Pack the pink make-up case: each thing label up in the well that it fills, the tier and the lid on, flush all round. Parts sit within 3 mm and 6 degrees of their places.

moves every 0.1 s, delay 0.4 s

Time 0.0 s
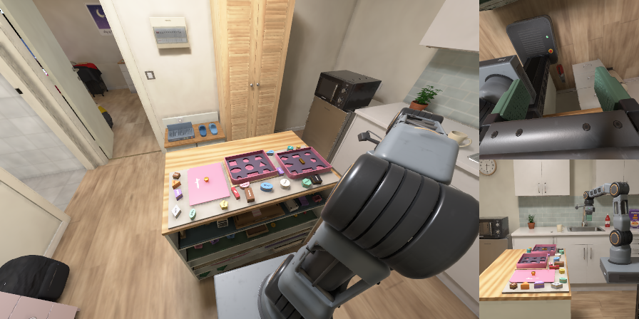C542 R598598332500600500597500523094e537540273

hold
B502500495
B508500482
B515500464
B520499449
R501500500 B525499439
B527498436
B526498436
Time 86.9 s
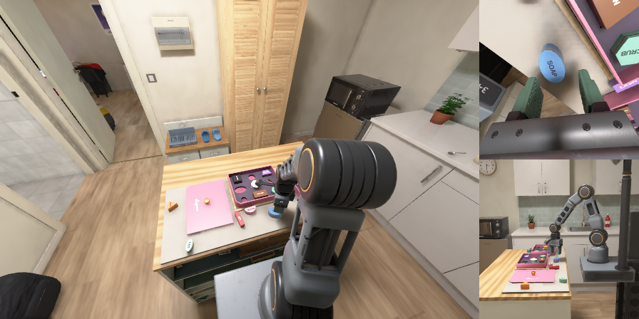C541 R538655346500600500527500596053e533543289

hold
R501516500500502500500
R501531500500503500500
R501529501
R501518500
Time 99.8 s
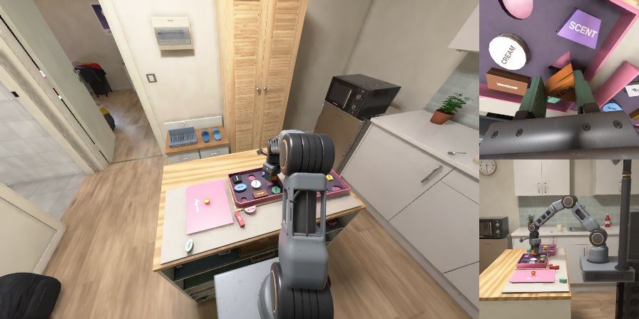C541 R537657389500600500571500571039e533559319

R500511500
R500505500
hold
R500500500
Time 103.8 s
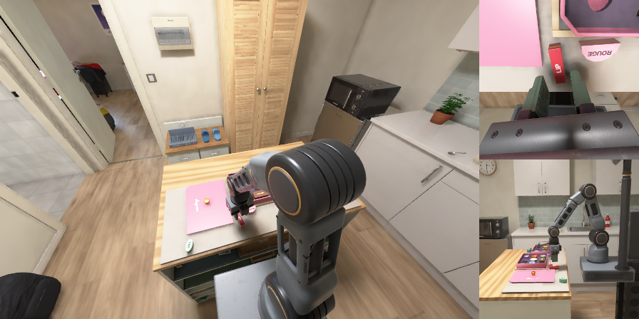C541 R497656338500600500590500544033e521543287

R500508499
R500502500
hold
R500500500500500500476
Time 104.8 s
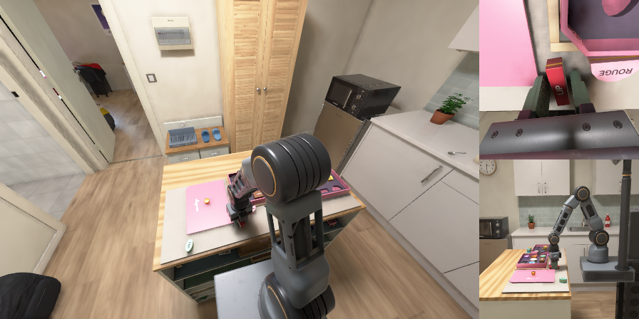C542 R497668338500600500591500541024e517547296

hold
R500494500
R502487501500501500500
R508478503500504500500
R517471506500509500500
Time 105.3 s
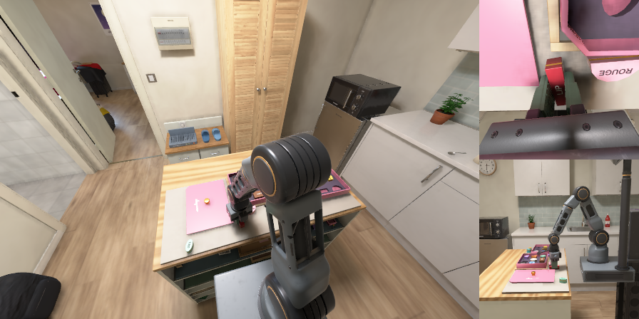C542 R497668338500600500591500541018e517547296

R530472510500515500500
R541479514500519499500
R547489517500521499500
R549496518500523499500
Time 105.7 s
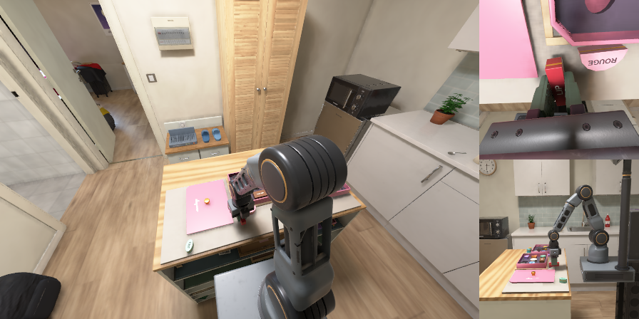C542 R500659339500600500594500535018e522543289

R550499518500524499500
R551500518500524499500
R551501518500524499500
R550501518500524500500
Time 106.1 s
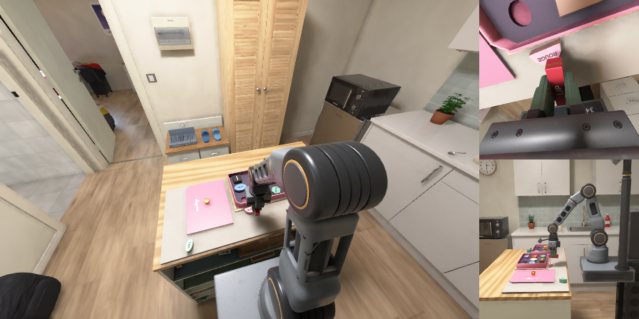C542 R520653346500600500600500504018e528542287

R550501518500524500500
R551501518500524499500
R551501518500523499500
R551501518500523499500
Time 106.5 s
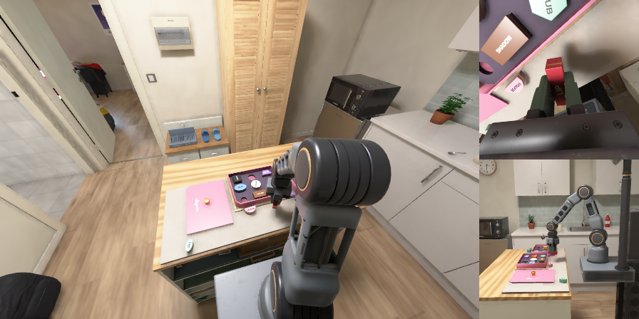C542 R545652355499600500593501463018e534544293

R551501519500524499500
R551500519500524499500
R550501518500524499500
R550501518500524499500
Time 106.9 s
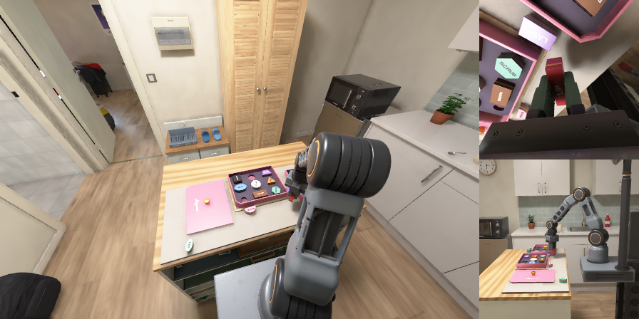C542 R568653363499600500574500433018e543548300

R547503517500523499500
R542505515500521500500
R532506512500517500500
R522507509500513499500
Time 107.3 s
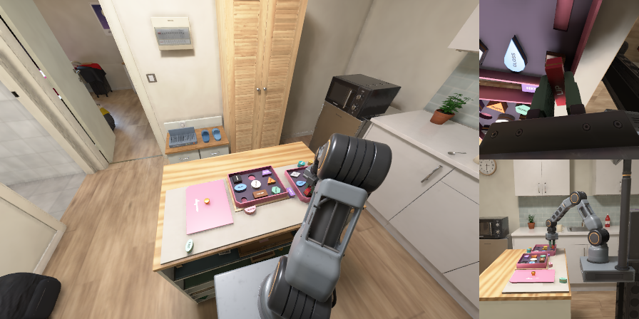C542 R590653370500600500546500411018e553555308

R511505505501507499500
hold
R500500500500500500500
hold
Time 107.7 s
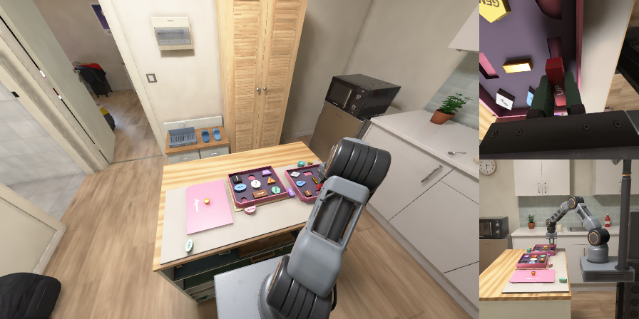C542 R602655375500600499523500403018e561563313

hold
R500508500
R500516500
R500518500
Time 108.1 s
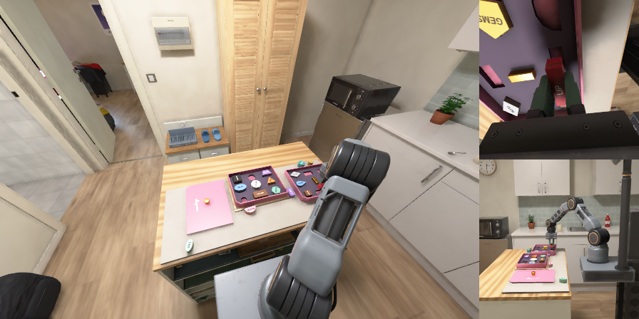C542 R602655375500600500523500403018e561563313

R500516500
R500514500
R500510500
R500505500
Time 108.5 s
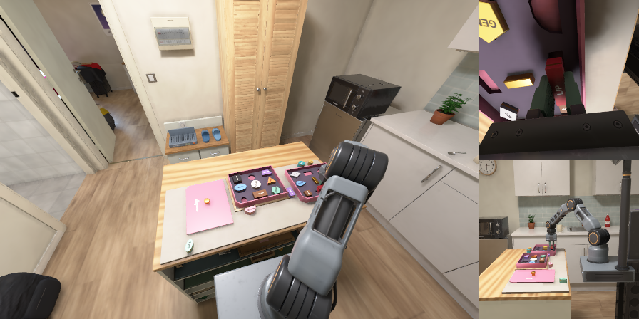C542 R602661375500600500523500403018e563565315

hold
R500500500
hold
R500500500500500500510
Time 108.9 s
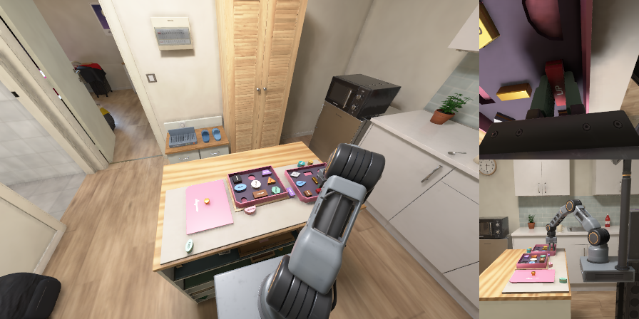C542 R602665375500600500523500403018e564567317

R500500500500500500509
hold
hold
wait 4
R500489500
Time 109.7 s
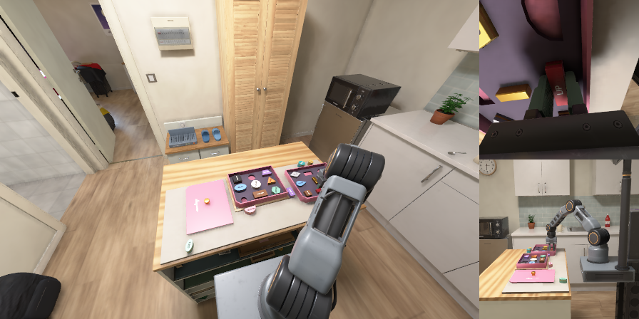C542 R602665375500600500523500403027e564567317

R498478500
R487477499
R475483499500500500537
R463489499
R456493499
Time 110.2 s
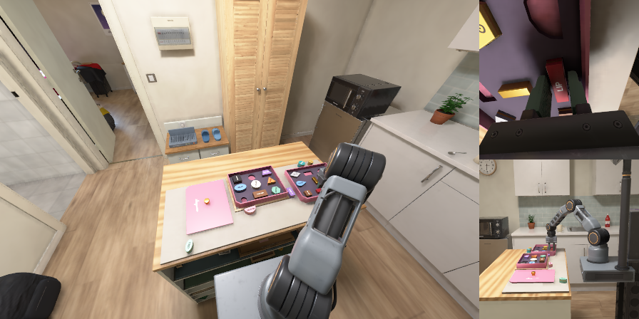C541 R602659375500600500523500403027e562565315

R454497498500499500500
R454499498
R457500499
R462501499
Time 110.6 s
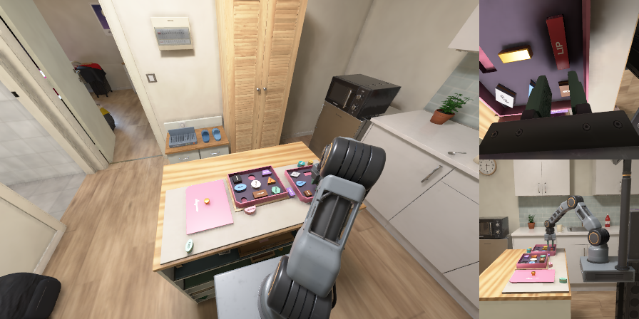C541 R587655375500600500523500403028e554558312

R470502499
R478501499500499500500
R488501499
hold
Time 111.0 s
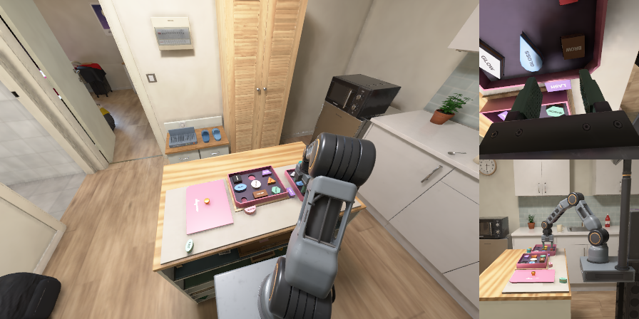C542 R568655374500600500524500403064e546554310

hold
hold
R500517501
R500533501
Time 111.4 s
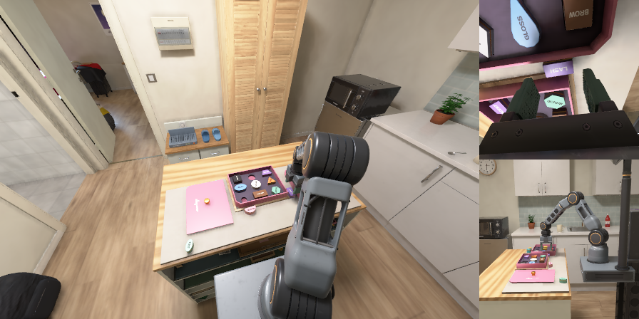C542 R562656374500600500525500403064e543553309

R500531501
R500519500
R500508499
hold
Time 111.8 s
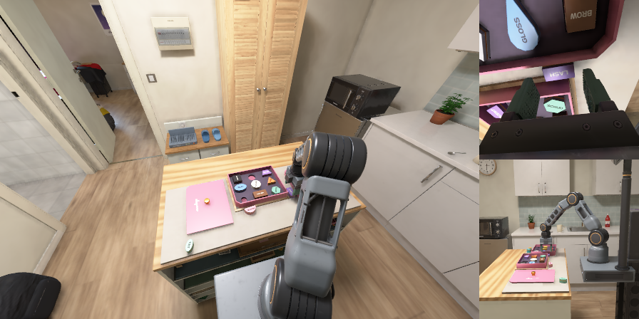C542 R562665374500600500525500403064e544556313

R500500500
R500500500500500500475
hold
hold
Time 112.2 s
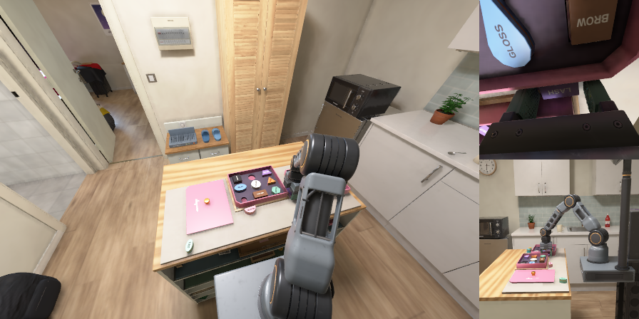C542 R562668374500600500525500403064e545558316

hold
hold
hold
hold
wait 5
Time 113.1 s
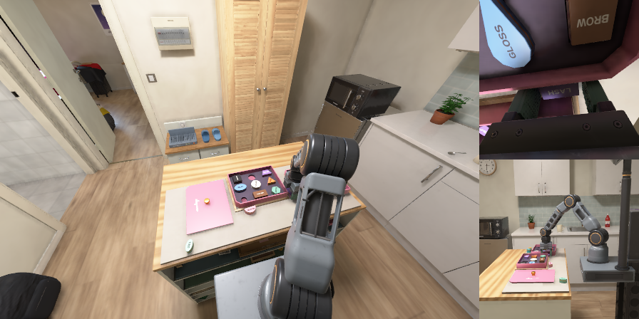C542 R562668374500600500525500403050e545558316

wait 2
R500492500
R500483500
R500476500
R500474501
R505478506500495501500
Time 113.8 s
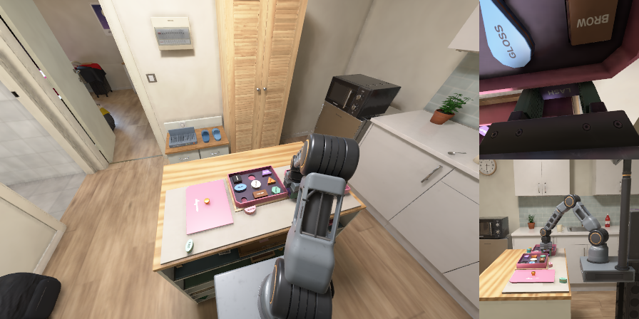C542 R562667374500600500525500403049e545558315

R511485511500488501500
R517490516500481500500
R520493520500476500500
R521496521500473500500
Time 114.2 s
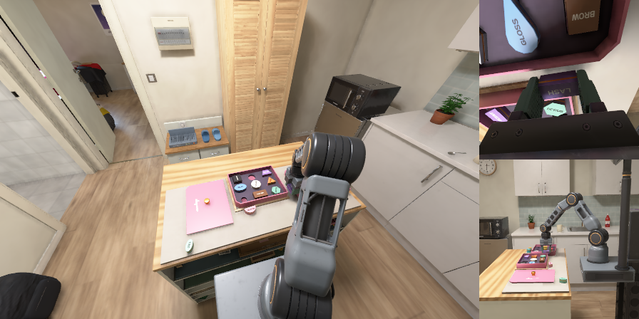C541 R563656375500600500528500404049e544554311

R522497522500471500500
R522498522500470500500
R522500522500470500500
R522501522500470499500
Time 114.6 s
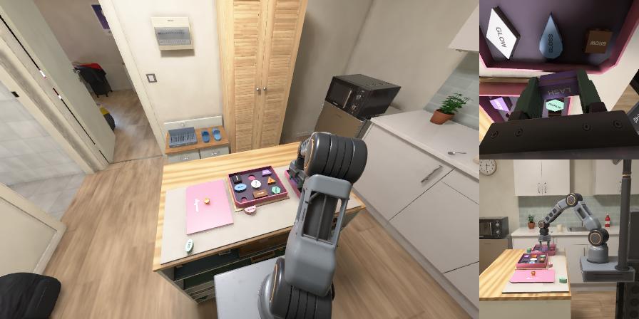C542 R570653382499600500554500416049e547558315

R522501521501470500500
R522501521501470500500
R522501522500470500500
R520503521500471500500
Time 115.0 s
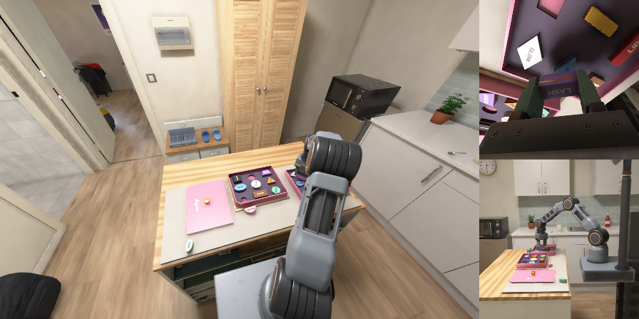C542 R580653392499600499586500449049e553566322

R518504518500473500500
R514504513501478500500
R509505509501483500500
R504503504500491499500
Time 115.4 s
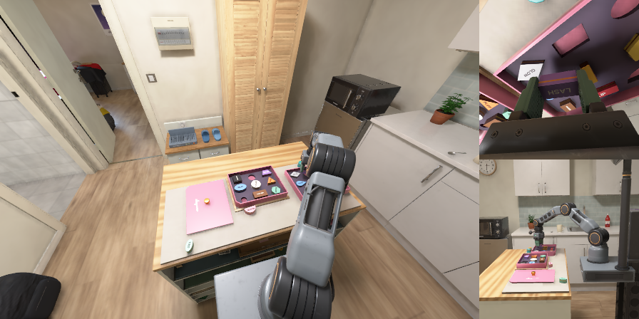C542 R590653401500600499600500492049e558577328

R501501501
R500500500500500500500
R500500500
R500501500
